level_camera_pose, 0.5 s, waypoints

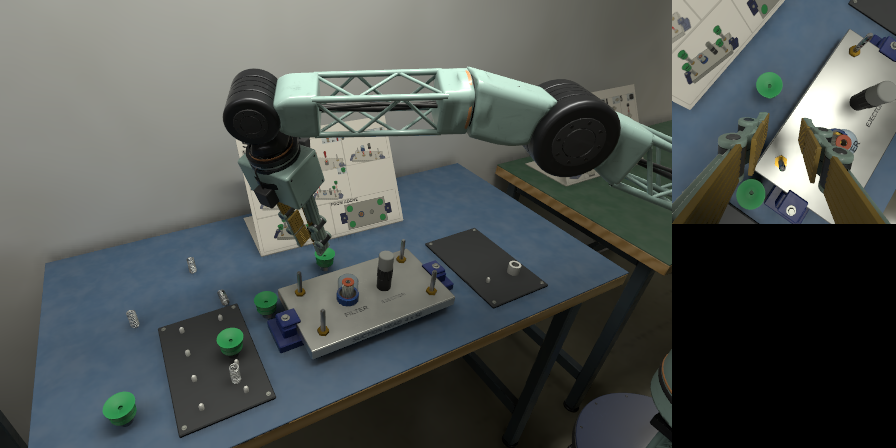R -49 548 732, 22 94 27, 80 -1 -60, 42. Base. Camera 707, 0 57 82, 100 -1 0
R488637433522594527580499440042 B500500500

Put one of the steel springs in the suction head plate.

R467642436503582557600500495042
